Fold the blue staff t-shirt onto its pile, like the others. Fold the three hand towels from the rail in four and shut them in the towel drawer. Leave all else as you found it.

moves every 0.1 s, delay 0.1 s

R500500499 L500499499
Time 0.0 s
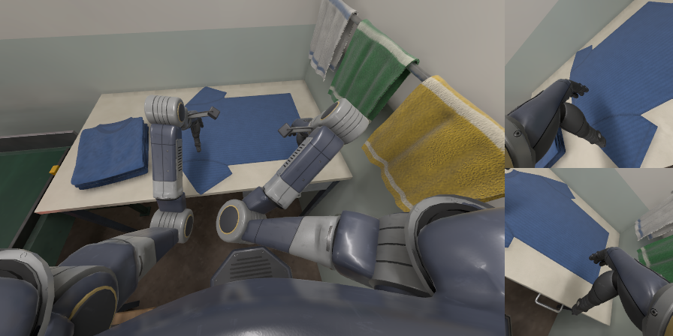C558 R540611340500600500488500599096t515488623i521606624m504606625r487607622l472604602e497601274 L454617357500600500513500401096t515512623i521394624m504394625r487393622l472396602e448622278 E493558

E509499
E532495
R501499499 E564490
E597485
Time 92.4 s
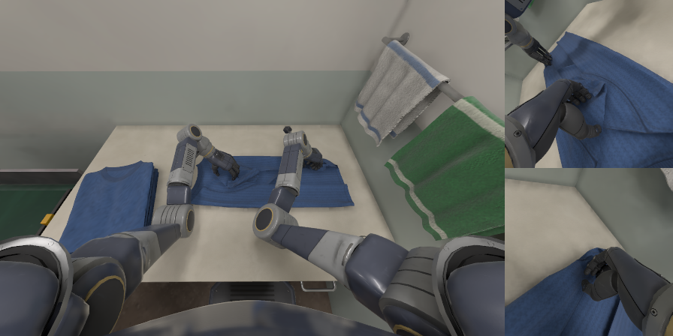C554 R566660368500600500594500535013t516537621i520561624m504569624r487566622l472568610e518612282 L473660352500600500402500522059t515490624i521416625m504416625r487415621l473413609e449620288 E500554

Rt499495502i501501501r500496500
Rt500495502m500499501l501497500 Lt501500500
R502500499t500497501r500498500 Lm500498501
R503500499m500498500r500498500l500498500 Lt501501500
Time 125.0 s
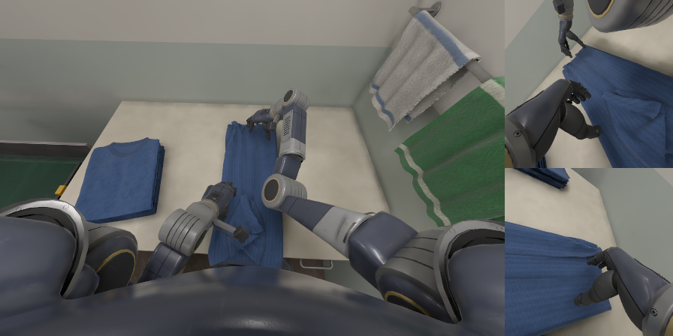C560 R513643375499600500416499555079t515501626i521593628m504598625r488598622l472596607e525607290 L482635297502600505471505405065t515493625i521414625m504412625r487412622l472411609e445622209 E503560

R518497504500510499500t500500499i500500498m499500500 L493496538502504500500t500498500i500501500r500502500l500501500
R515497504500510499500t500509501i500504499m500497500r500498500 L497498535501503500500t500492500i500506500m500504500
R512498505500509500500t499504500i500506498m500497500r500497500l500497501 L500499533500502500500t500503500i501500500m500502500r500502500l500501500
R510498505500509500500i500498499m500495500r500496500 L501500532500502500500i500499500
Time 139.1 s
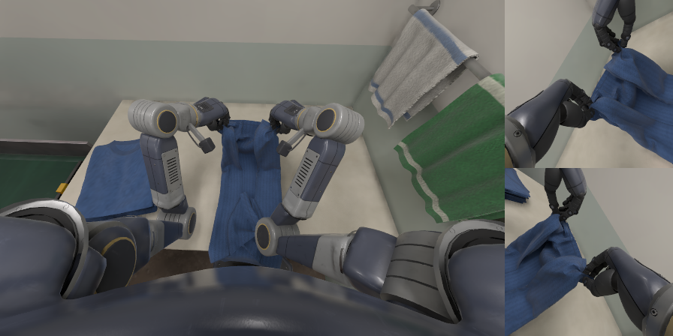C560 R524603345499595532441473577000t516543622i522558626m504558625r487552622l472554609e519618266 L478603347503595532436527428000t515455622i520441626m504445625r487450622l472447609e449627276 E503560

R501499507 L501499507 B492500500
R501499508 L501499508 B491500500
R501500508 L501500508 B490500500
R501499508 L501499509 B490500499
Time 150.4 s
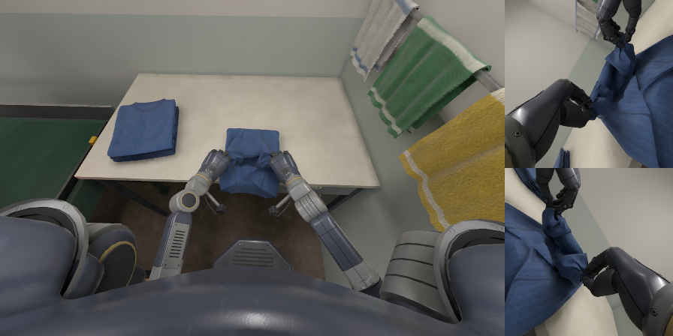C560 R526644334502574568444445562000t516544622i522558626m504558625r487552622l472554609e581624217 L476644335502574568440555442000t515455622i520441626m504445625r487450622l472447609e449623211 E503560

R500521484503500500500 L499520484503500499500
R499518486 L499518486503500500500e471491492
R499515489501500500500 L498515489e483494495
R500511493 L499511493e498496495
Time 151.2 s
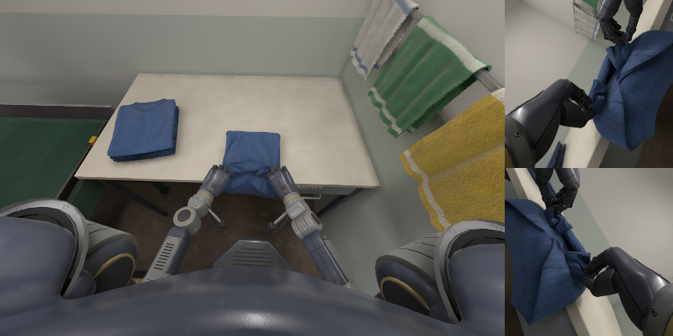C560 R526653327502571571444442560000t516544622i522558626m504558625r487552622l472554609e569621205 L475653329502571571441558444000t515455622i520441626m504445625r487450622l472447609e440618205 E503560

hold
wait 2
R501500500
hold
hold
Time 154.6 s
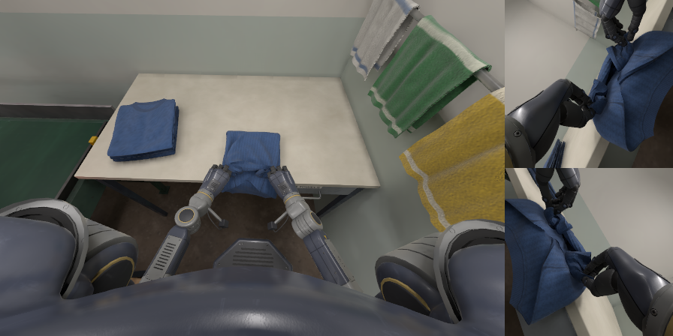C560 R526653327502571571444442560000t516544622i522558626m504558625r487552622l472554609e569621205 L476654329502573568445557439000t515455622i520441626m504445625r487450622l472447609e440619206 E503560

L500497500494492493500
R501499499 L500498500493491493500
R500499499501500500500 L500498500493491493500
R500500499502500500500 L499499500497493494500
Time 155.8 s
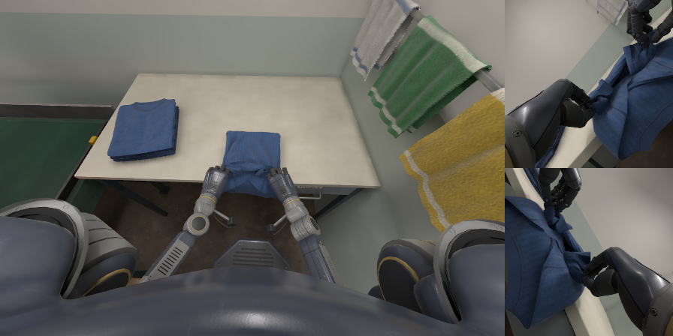C560 R526653327502561579444435552000t516544622i522558626m504558625r487552622l472554609e553619200 L475653329502571571467567434000t515455622i520441626m504444625r487450622l472447609e425617210 E503560

R501501497506500500500 L500501496511500500500
R500501497508500500500 L501501496514500500500
R500501497511500500500 L501501496515500500500
R500501497512500500500 L501502496516500501500e491503518
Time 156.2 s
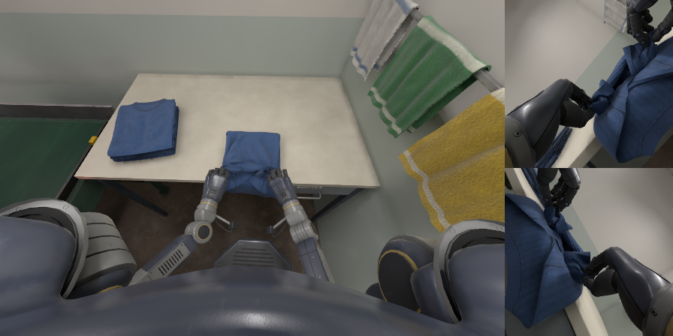C560 R526653326502552585444430545000t516544622i522558626m504558625r487552622l472554609e546619200 L475653328502557582467578447000t515454622i520441626m504444625r487450622l472447609e417617217 E503560

R500501496513500501500 L500502496516501502500
R501501496514500501500 L500501497515501502500
R501502496515501501500 L501501497515500502500
R501502496515501502500 L501502496515500502500
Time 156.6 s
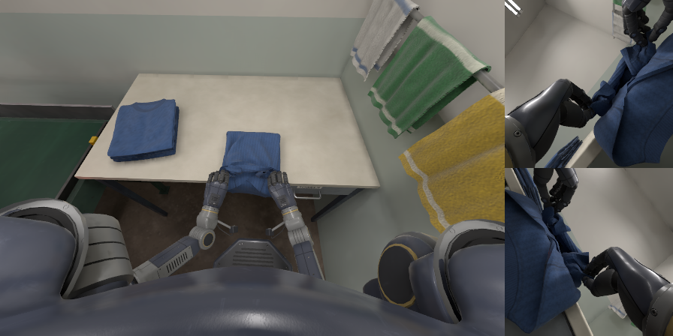C560 R526653325502534594445422529000t516544622i522559626m504558625r487552622l472554609e542620204 L475653327502536593465588467000t515454622i520441626m504444625r487450622l472447609e417620224 E503560

R501501496514500502500 L500502496515500502500
R501501497514500501500 L499502497515500502500
R500502496514500501500 L500502497515501502500
R500502496514500502500 L500501497515501502500
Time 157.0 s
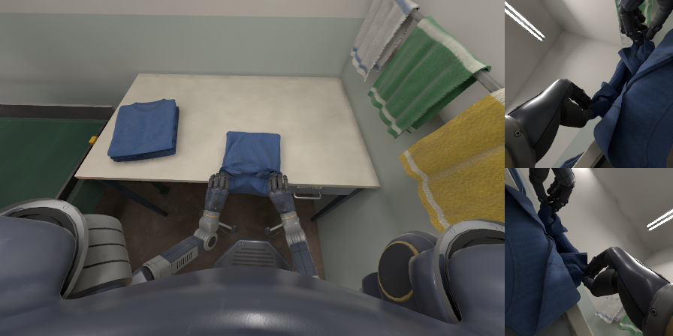C560 R526653324503512599447416512000t516544622i522559626m504558625r487552622l472554609e542624210 L475653325502513599462592488000t515454622i520440626m504444625r487450622l472447609e422624229 E503560

R501501496515500502500 L500501497515500502500
R501501496514500501500 L500502497515500502500
R500501497511500501500 L500501497512500501500m501508496
R501501497509500501500 L500501498509500501500
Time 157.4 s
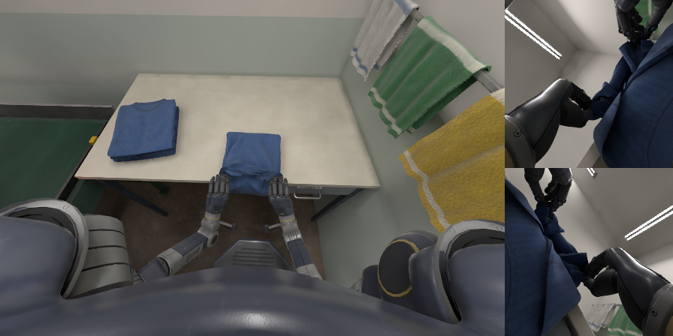C560 R526653322503491600449414494000t516544622i522559626m504558625r487552622l472554609e546628219 L475653324503491600459591509000t515454622i520440626m504444625r487450622l472447609e429628234 E503560

R501501498506500500500 L500500498506500501500
R500500499504500500500 L500500498504501501500
hold
hold
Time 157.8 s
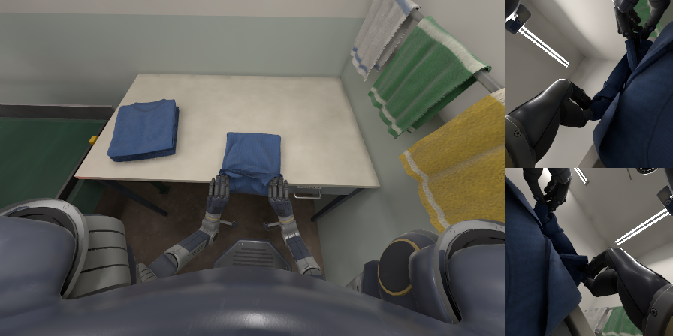C560 R526653322503482598449415486000t516544622i522559626m504558626r487552622l472554609e548630223 L475653324504483598458589517000t515454622i520440626m504444625r487450622l472447609e432629235 E503560

hold
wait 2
R500500498
hold
R500499499
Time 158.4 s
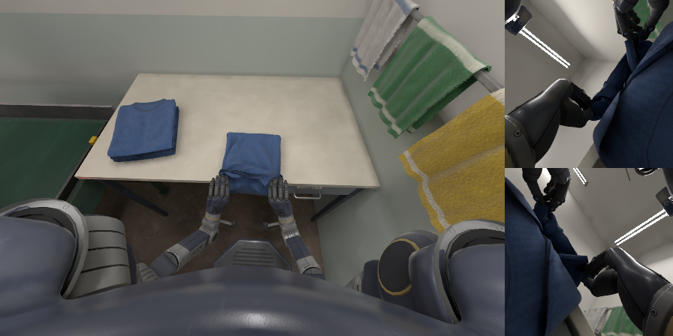C560 R526653321503483598449415486000t516544622i522559626m504558626r487552622l472554609e548629223 L475653324504483598458589517000t515454622i520440626m504444625r487450622l472447609e432629235 E503560

hold
hold
R500500499
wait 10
L501500499501500499500
L501500499501500498500t502486494i500515494m501505497r500498500l500498500
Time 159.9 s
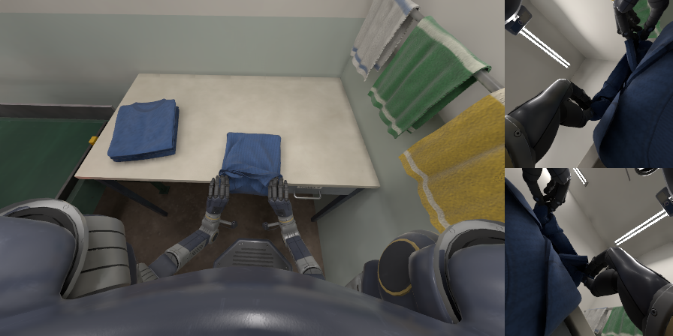C560 R526653321503483598449415486000t516544622i522559626m504558626r487552622l472554609e548629223 L475653324504482598459589518000t515454622i520440626m504444625r487450622l472447609e433629236 E503560

L500501499502500498500t501500500i501507498m500500499r500494500l500494500
L500501499502500498500t500511503i501501499m500497500r500490500l500494500
L501500499502501497500t500515503i501498499m500495500r500490500l500494500
L500500498502501497500t500513502i500498499r500495500l500495500
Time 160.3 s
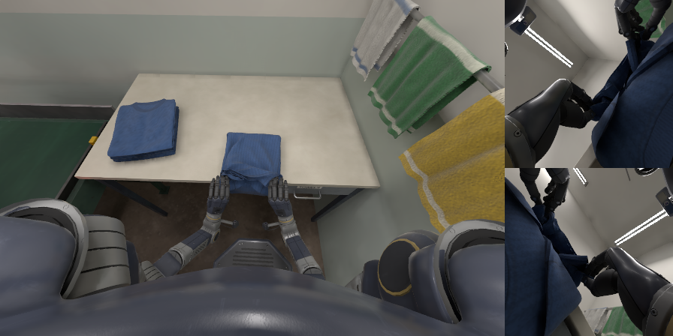C560 R526653321503483598449415487000t516544622i522559626m504558626r487552622l472554609e548629223 L475654323503479598462590520007t515463624i521441625m504441625r487440622l472441609e435630237 E503560

L500501498502500498500t500509500i500495500m500495500r500495500l500493500
L500501499502500498500t500503500
L500501499501501498500t500503500i500495500m500495500r500495500l500494500
L500501498501501498500t500503500i500496500r500496500l500496500
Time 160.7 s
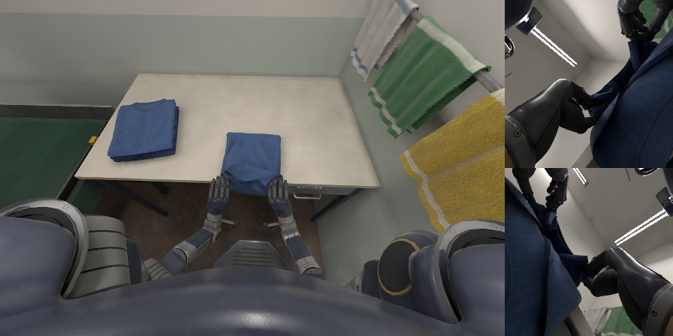C560 R526653321503483598449415487000t516544622i522559626m504558626r487552622l472554609e548629223 L475654323503477597465591523020t515471624i521436625m504436625r487435622l472433609e438631238 E503560

L500501493501500497500t500505500i500495500m500495500r500495500l500495500
L499502488500501496500
L498502487499501496500t500505500i500495500m500495500r500495500l500495500
L498502486499501496500e490499500
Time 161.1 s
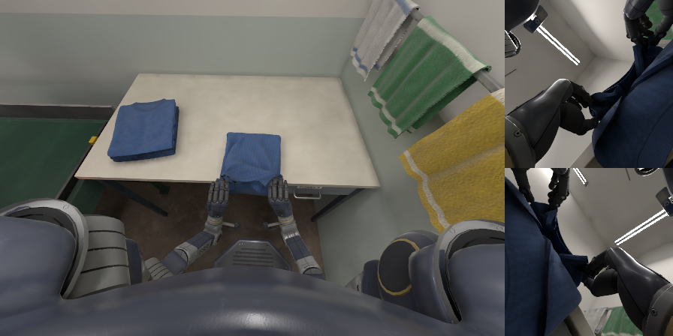C560 R526653321503483598449415486000t516544622i522559626m504558626r487552622l472554609e548629223 L474655319503477597471593523031t515476624i521430625m504430625r487430622l472428609e438631238 E503560

L498502486498501495500t500506500i500494500m500494500r500495500l500494500
L498502486498501495500t500504500i500497500m500497500l500497500
L498502486499500496500t500506500i500494500m500494500r500494500l500494500
L499502487499501496500t500503500i500497500m500497500r500497500l500497500
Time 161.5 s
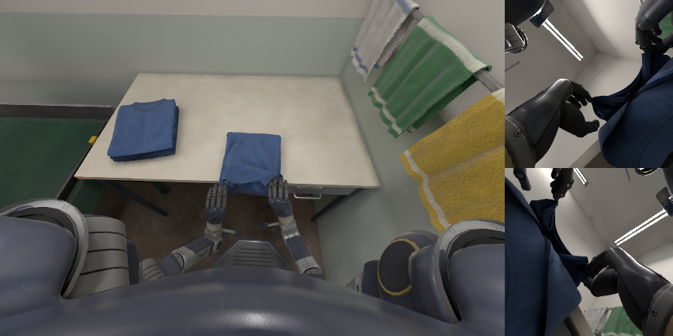C560 R526653321503483598449415486000t516544622i522559626m504558626r487552622l472554609e548629223 L473656313503479598478595521043t515482624i521425625m504424625r487424622l472422609e434630238 E503560

L500504488498501496500t500506500i500494500m500494500r500495500l500494500
L500505489498500497500t500503500i500497500m500497500l500497500
L499505491497500497500t500506500i500494500m500495500r500494500l500495500
L499505491497501497500t500503500i500497500m500497500r500497500
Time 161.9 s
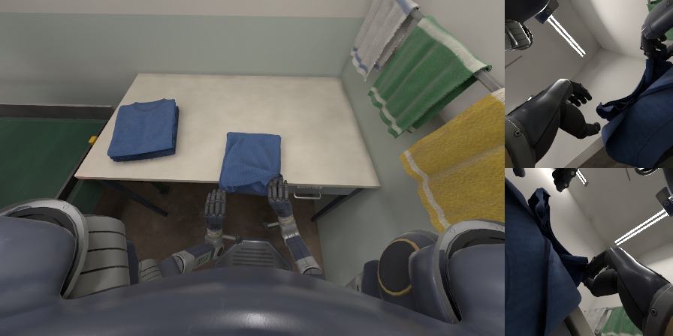C560 R526653321503483598449415486000t516544622i522559626m504558626r487552622l472554609e548629223 L473658309503483598483597518054t515487624i521419625m504419625r487418622l472416609e433630238 E503560

L499505490497501497500t500506500i500494500m500494500r500494500l501495500
L499506490497501497500t500503500i500497500m500497500r500497500
L499506491497500497500t500506500i500495500m500494500r500494500l501498500
L500505491497500497500t500504500m500497500r500497500l500498499e502499494
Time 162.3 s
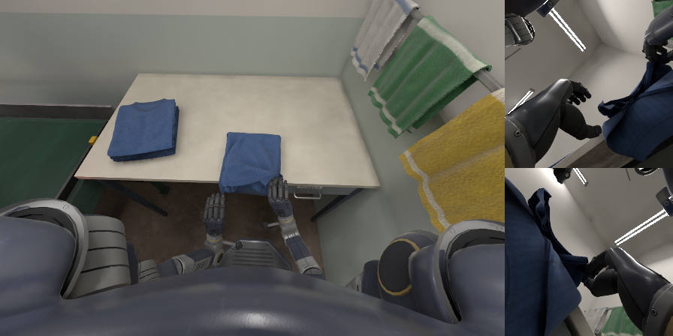C560 R526653321503483598449415486000t516544622i522559626m504558626r487552622l472554609e548629223 L473661305503487599488598513065t515493624i521413625m504413625r487413622l473411609e433630238 E503560

L500505490497501497500t500506500i500494500m500494500r500494500l500495498e503499490
L499505491497501497500i500496500m500497500r500497500e503499491
L500504494497500498500t500506500i500495500m500495500r500495500l499493498e502499495
L500503497m500496500l499494498e502500498
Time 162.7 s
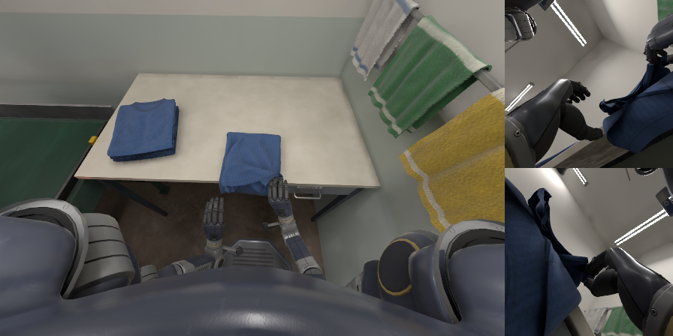C560 R526653322503483598449415486000t516544622i522559626m504558626r487552622l472554609e548629223 L472664301503492600492599508077t514499625i521407625m504408625r487407622l473408608e434629234 E503560

L500503498499500500500t501505500i500495500m500494500r500494499l499494497
L501503499499500499500t501504500i500496500l500496498
L501503499499500499500t500505500i500495500m500495500r500495500l500495498
L500502498498500499500t500504500i500496500m500496500r500496500
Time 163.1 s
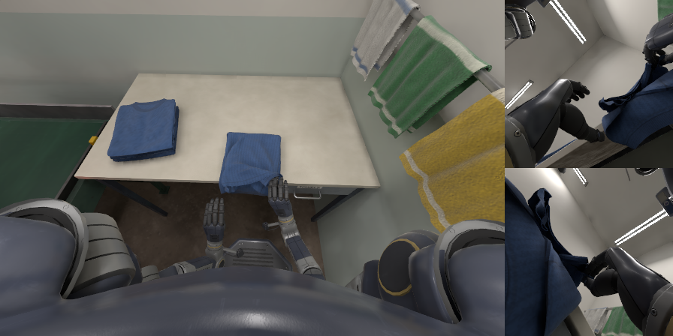C560 R526653321503483598449415486000t516544622i522559626m504558626r487552622l472554609e548629223 L472665301503493600493600507090t515506625i521401625m504401625r487401621l473403606e435630235 E503560

L500502498t500504499i500496500m500495500r500495500l499495497
L500503498499500499500t500503499i500496500m500496500r500496500l500496498
L500503499499500499500t500504499i500496499m500495500r500495500l500496498
L500503499l500498499
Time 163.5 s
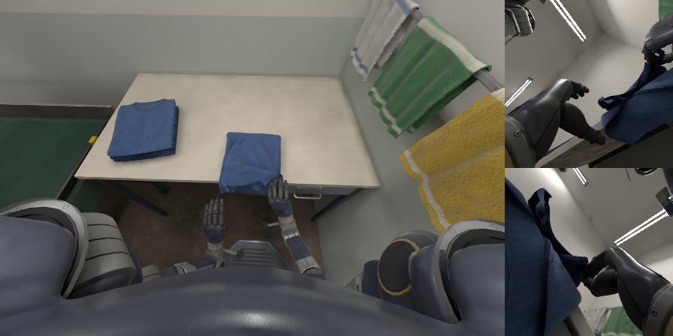C560 R526653321503483598449415486000t516544622i522559626m504558626r487552622l472554609e548629223 L472666300503496600495600505096t515510623i521396625m504395626r487395622l472396603e435630235 E503560

L500502499499500500500
L500500499
hold
hold
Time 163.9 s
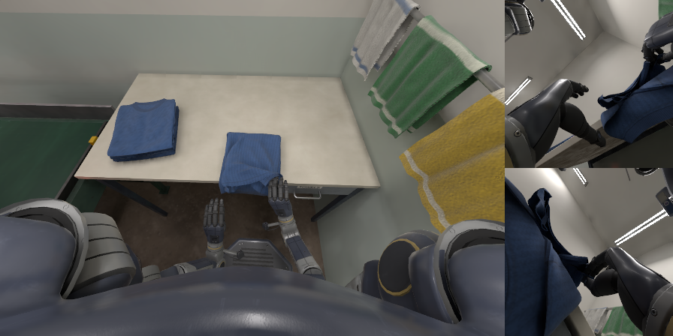C560 R526653321503483598449415486000t516544622i522559626m504558626r487552622l472554609e548629223 L472667300503497600495600504096t515512623i521394624m504394626r487393621l472396602e435630235 E503560

L499500501
L498500502
L497499505
L495499509499501500500
L494500512
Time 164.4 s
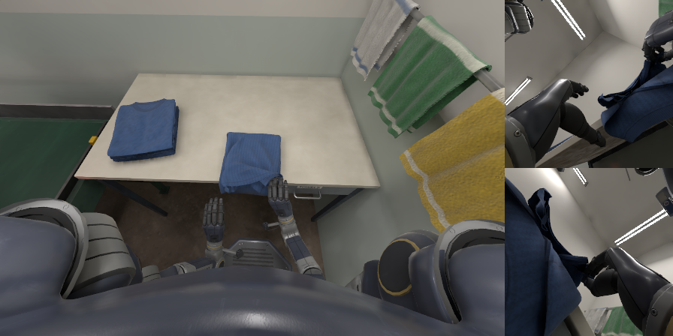C560 R526653321503483598449415486000t516544622i522559626m504558626r487552622l472554609e548629223 L471667302503497600495600503096t515512623i521394624m504394626r487393621l472396602e434629234 E503560

L494499514499500500500
L495499516
L496499516499499500500
L498499516498500500500
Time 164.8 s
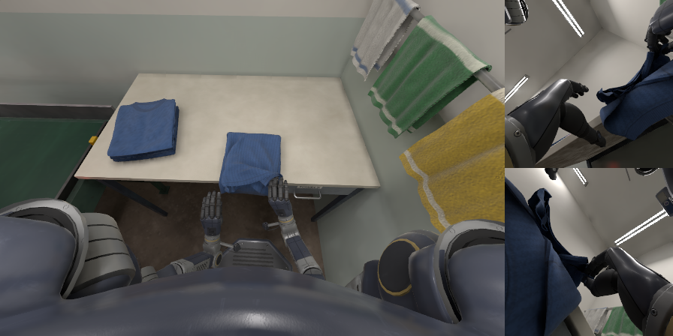C560 R526653321503483598449415486000t516544622i522559626m504558626r487552622l472554609e548629223 L469667309503498600495600502096t515512623i521394624m504394626r487393621l472396602e435630234 E503560

L499499516
L501499517499500500500
L504499519498500500500
L505498517498500500500
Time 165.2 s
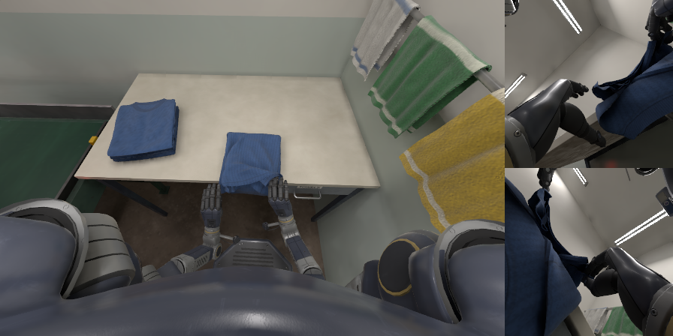C560 R526653321503483598449415486000t516544622i522559626m504558626r487552622l472554609e548629223 L468667317504501600495600499096t515512623i521394624m504394626r487393621l472396602e437630235 E503560

L506498512498500500500
L509498506
L512498501
L513498498
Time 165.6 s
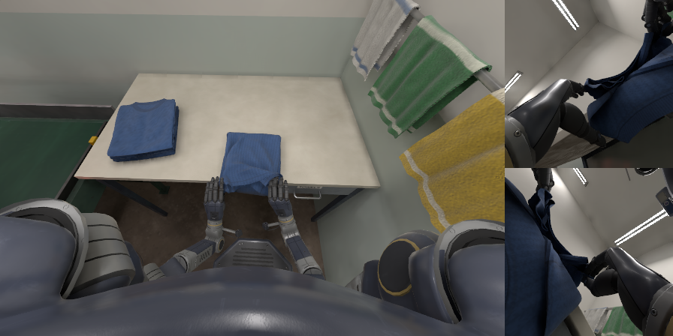C560 R526653321503483598449415486000t516544622i522559626m504558626r487552622l472554609e548629223 L472666322504503600495600497096t515512623i521394624m504394626r487393621l472396602e438631236 E503560

L513499498
L510499498
L506499499
hold
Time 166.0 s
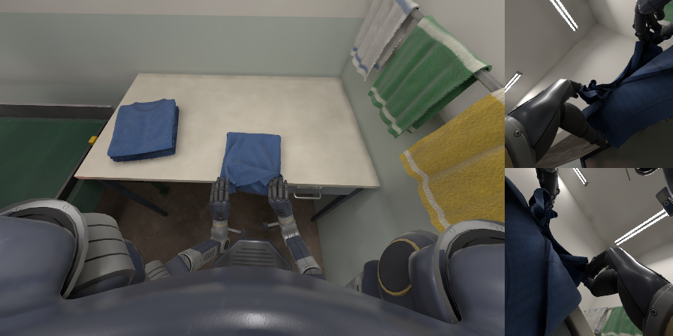C560 R526653321503483598449415487000t516544622i522559626m504558626r487552622l472554609e548629223 L477666321503503600495600497096t515512623i521394624m504394626r487393621l472396602e439631237 E503560

hold
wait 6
Lt500498501i500502501m500503500r501503500l500502501
L500499499t500494502i500503501m500502500r501506500l500504502
L501498499t500482504i499509503m500505501r500506500
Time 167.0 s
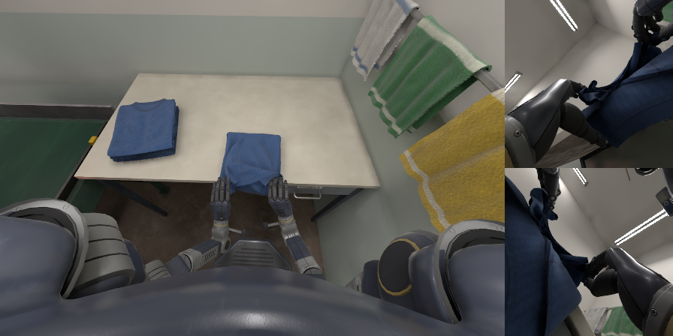C560 R526653321503483598449415486000t516544622i522559626m504558626r487552622l472554609e548629223 L477666321504503600495600497096t515511623i521395625m504395626r488395622l472397603e439631237 E503560

Lt501469504i499517504m500510501r500506500l500504502
L500499499t501470502i499517503m500510500
L500498499t501479500m500507500r500503500
Lt500489498i500507499m500505499r500503500l500503501
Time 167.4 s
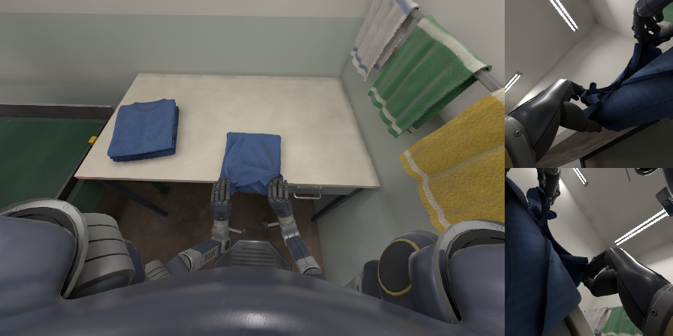C560 R526653321503483598449415486000t516544622i522559626m504558626r487552622l472554609e548629223 L477665321504503600495600497055t516479628i520413629m504405626r488402622l472402605e439631237 E503560

Lt500486495i500519496m500519499r500507500l500506503
L500498500t500487493i500519495m500523498r500514500l501513503
Lt500494496i501511497m500516499r500516500l500513503
Lt500507500i501498500m500502500r500509500l500506501
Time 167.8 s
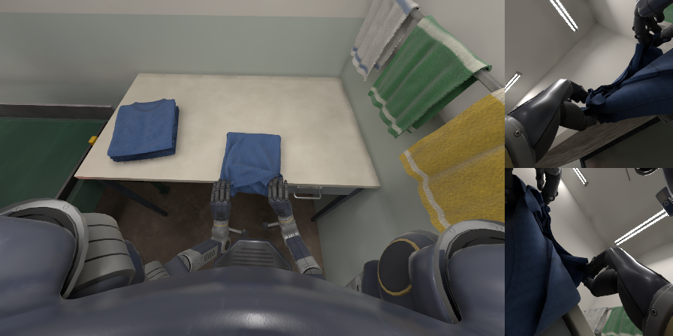C560 R526653321503483598449415486000t516544622i522559626m504558626r487552622l472554609e548629223 L477664321504503600495600497020t516464622i520432624m504426625r488414622l473413609e438631236 E503560

L500499499t499513502m500498500r500507500l500505500
L500498499t499523503i500486501m500489501r500497500l500498500
Lt499511501i500495500m500498500r500503500l500504500
L501498499t500511500i500493500m500495500r500497500l500498500
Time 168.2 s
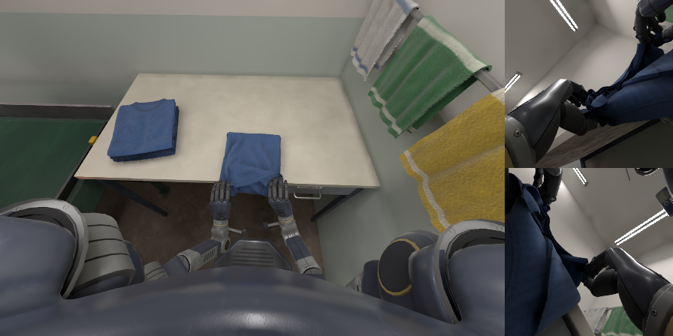C560 R526653321503483598449415486000t516544622i522559626m504558626r487552622l472554609e548629223 L477664321504503600495600497045t515482625i521423626m504421625r488419622l472416609e438631236 E503560

Lt500502500i500499500m500501500r500501500l500502500
Li500499500
L500498500t500496500i500504500m500504500r500504500l500503500
Lt500488499i500505500m500502500r500506500l500505500
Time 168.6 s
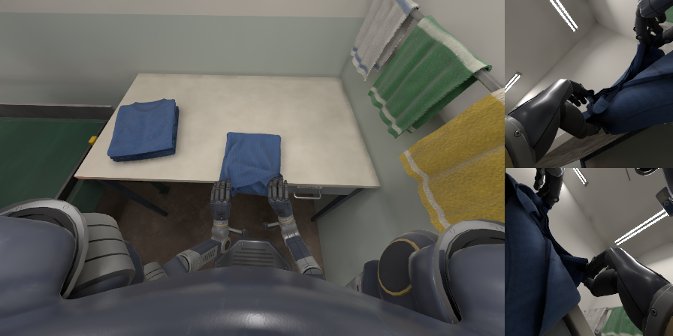C560 R526653321503483598449415486000t516544622i522559626m504558626r487552622l472554609e548629223 L477664321504503600495600497050t515486625i521421625m504422625r488420622l472419610e438630236 E503560

Lt501477496i500511499m500505499r500506500l500505500
L500499499t502470492i499516497m501508498r500505500l500506500
L500498499t502475492i499515497m501510498r500506500l500506500
L500498499i500511497m500509499r500507500l500507500
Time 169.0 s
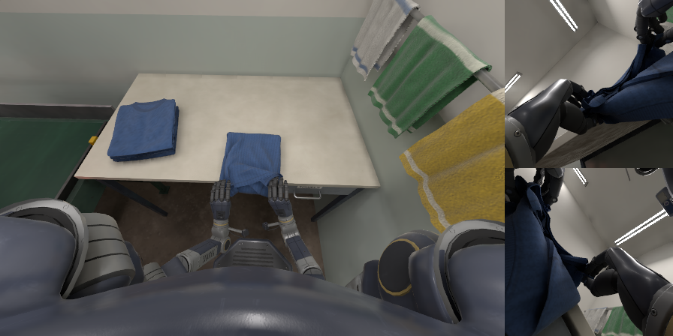C560 R526653321503483598449415486000t516544622i522559626m504558626r487552622l472554609e548629223 L477663321504503600495600497013t517459620i520435624m504429624r488428622l472426610e437630236 E503560

Lt501491497i500510497m500507499r500507500l501507500
L500499499t501492498i500510498r500506500l501506500
L500498499t501490497i500511498m500504500
Lt501487495i500513497m500505499r500503500l500503500
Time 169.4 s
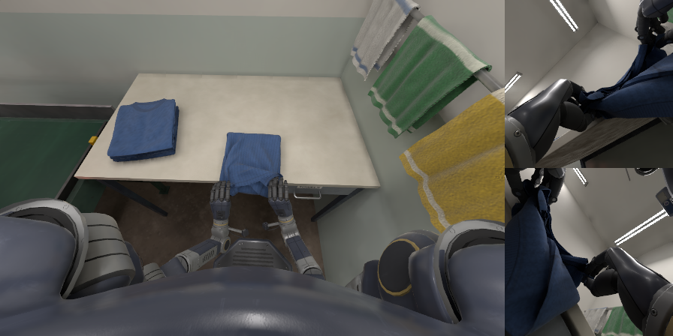C560 R526653321503483598449415486000t516544622i522559626m504558626r487552622l472554609e548629223 L477663321504503600495600497007t517457620i521435624m504435623r488436622l473434610e437630235 E503560

Lt501486494i499514496m500506499r500503500l500503500
L500498499t501485493i499515495m500507498r500503500l500503500
Lt501484493r500503500l500503500
L501499500i500516495m500506498
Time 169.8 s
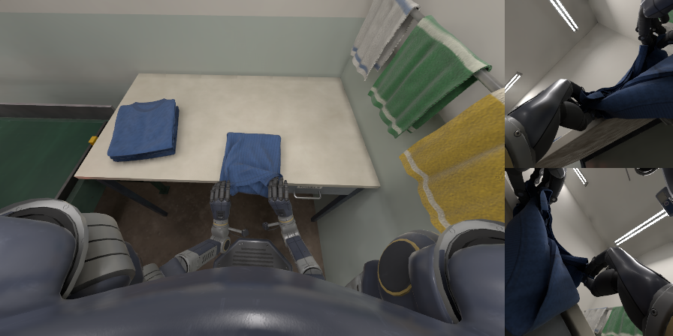C560 R526653321503483598449415486000t516544622i522559626m504558626r487552622l472554609e548629223 L477662321504503600495600497006t517457620i520436625m504438624r488439622l473438610e436630235 E503560

L501498500m500506498
Lt501483493m500507498r500502500l500501500
Li499517495
L500499499t501482492l500501500
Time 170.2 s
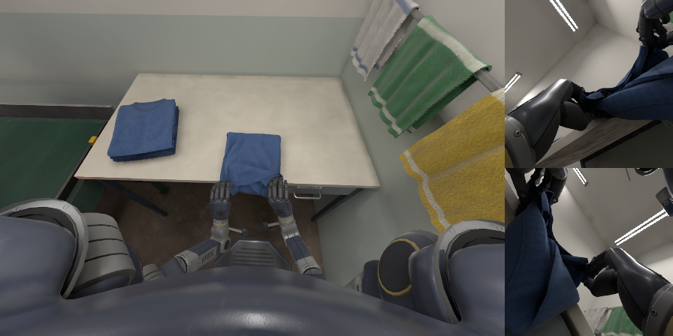C560 R526653321503483598449415486000t516544622i522559626m504558626r487552622l472554609e548629223 L477662321504503600495600497005t518457621i520436626m503438625r488442622l473440610e436630235 E503560

Li500518494m501508497r500502500l500502500
Lt501481491
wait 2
Li498518494m500508497
Lr500501499
Ll500501500
Lt501480491i499519493r500501500
Lm501508497r500501500
hold
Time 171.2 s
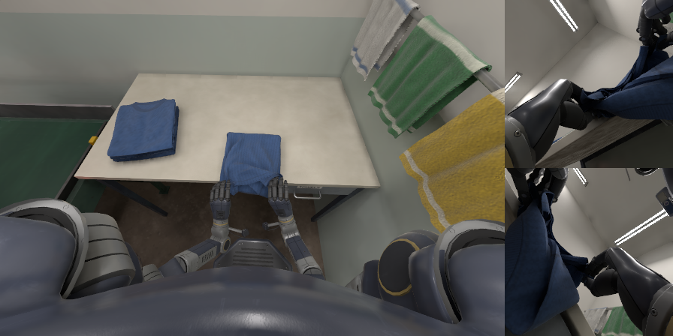C560 R526653321503483598449415486000t516544622i522559626m504558626r487552622l472554609e548629223 L477661321504503600495600497005t518457622i520436626m504440625r487444622l472443610e436630235 E503560

hold
R500500499501500501500t502519491i498484494 Lr500501500l500501500
R500500499502500502500t500508497i499490497m500495498r500503500l500503500 Lt501479490
R501501499502500503500t499495501i499498499m500499499r500506500l500506500
R500501498502499503500t499489503i500502500m500503500r500507500l500507500
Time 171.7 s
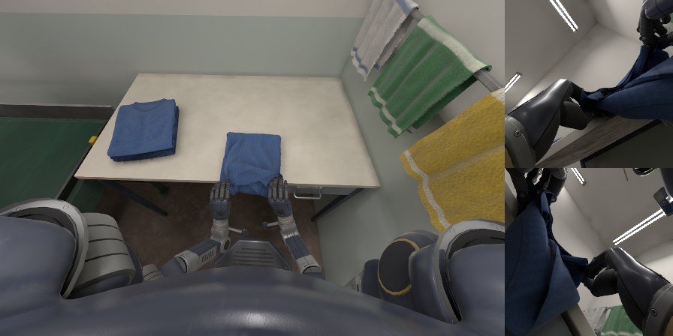C560 R526653321503481598452414485001t516543622i521558626m504558625r487555622l472557609e549630224 L477661321504503600495600497005t518457622i520436626m504440625r487444622l472444610e436630235 E503560

R500501499502499503500t499487502i500504499m501504500r500507500l500507500
R500501499r500505500
R500501499502500502500t500495500i500504500m500504500r500505500l500505500
R500500498502499503500t500497500i500504500r500504500l500504500
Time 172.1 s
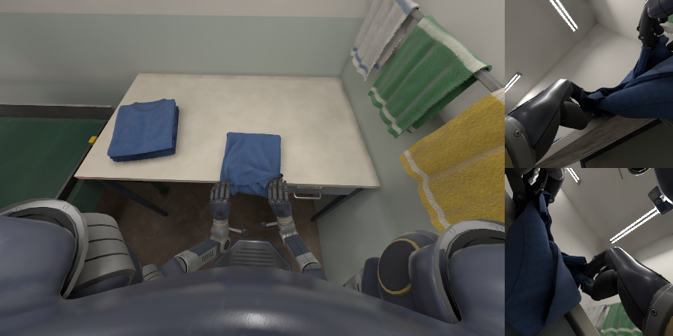C560 R526654321503478598455412482017t515530624i521562625m504562625r487563622l472565609e551631227 L477661321504503600495600497005t518457622i520436626m504440625r487444622l472444610e436630235 E503560

R500501499502499503500t500497500i500504500m500504500r500504500l500504500
R500501498502500503500t500497500i500504500m500504500r500504500l501504500
R501501493501499504500t500496500i500504500m500505500r500505500l501504500
R501502488499499505500t500496500i500503500l500504500
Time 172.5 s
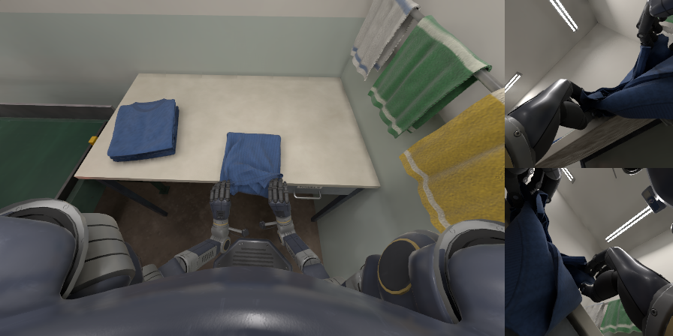C560 R526654320503476597460411479026t515527624i521567625m504568625r487568622l473570609e552631230 L477661321504503600495600497005t518457622i520436626m504440625r487444622l472444610e436630235 E503560

R500502486499499505500t500495500i500505500m500505500r500505500l500505500
R500502486500499505500
R501502486499499506500t500494500i500506500m500505500r500505500l500505500
R501502486499499506500i500503500
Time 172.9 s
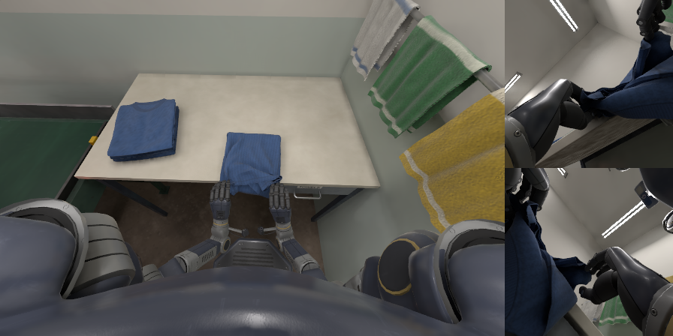C560 R527655314504478597468407480037t515521624i521573625m504573625r487574622l473575609e551631227 L477661321504503600495600497005t518457622i520436626m504440625r487444622l472444610e436630235 E503560

R501502486499498505500t500494500i500505500m500505500r500505500l500505500e493498494
R501503486499498505500e493498494
R501504488498499505500t501495500i500506500m500505500r500505500l500505500
R501505490498500504500i500503500
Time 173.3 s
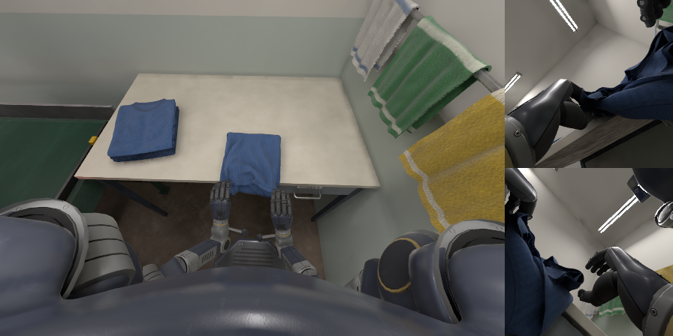C560 R527657308503480598476405482048t515515624i521579625m504579625r487579622l472581609e548630224 L477661321504503600495600497005t518457622i520436626m504440625r487444622l472444610e436630235 E503560

R501505491497500504500t500494500i500505500m500505500r500506500l500505500
R502505492497499504500t500497500i500503500m500503500r500503500l500503500
R502505491497499503500t500494500i500506500m500506500r500505500l500505500
R502506491497500504500t500497500i500503500m500503500r500503500l500503500
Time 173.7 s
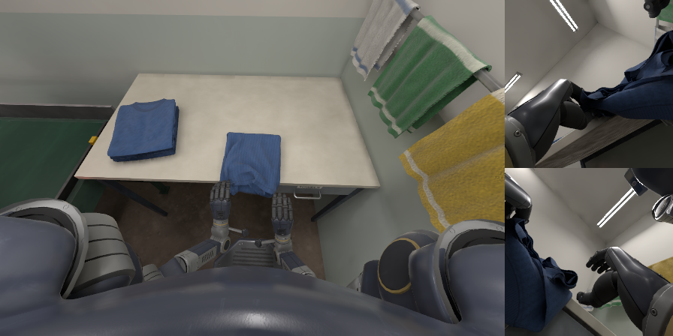C560 R528659304503485599482403486059t515510624i521584625m504584625r487584622l472587609e547629222 L477661321504503600495600497005t518457622i520436626m504440625r487444622l472444610e436630235 E503560

R502506491497500504500t500494500i500506500m500506500r500506500l501503500
R502505491497500503500t500497500i500503500m500503500r500503500l500502500
R501505491497500503500t500494500i500506500m500506500r500506500l500505498
R501505492497499504500t500497500i500503500m500503500r500503500l500503499
